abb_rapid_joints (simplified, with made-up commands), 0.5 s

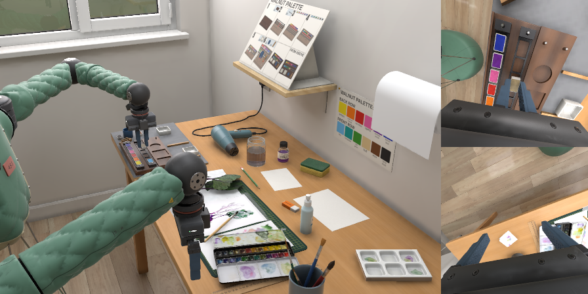R joints 96 85 -80 110 96 -104 25, 608 -608 190, 0 0 -100, 0 100 0, 110. L joints 91 67 -89 130 92 -91 -17, 580 295 64, -1 1 -100, 98 18 -1, 18. Torso joints 459. Base. Camera 483 -1450 857, 21 88 -43, 97 -24 -2
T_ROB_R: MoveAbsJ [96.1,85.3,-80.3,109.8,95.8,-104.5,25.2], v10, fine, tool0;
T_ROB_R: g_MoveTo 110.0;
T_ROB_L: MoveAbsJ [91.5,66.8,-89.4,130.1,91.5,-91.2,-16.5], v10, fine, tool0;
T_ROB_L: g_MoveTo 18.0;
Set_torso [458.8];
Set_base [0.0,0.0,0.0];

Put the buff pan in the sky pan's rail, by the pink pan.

T_ROB_R: MoveAbsJ [96.0,85.4,-80.4,109.8,95.8,-104.3,25.2], v10, fine, tool0;
T_ROB_L: MoveAbsJ [91.6,66.8,-90.7,130.1,91.0,-90.0,-17.7], v20, fine, tool0;
T_ROB_L: g_MoveTo 0.0;
Set_torso [460.1];
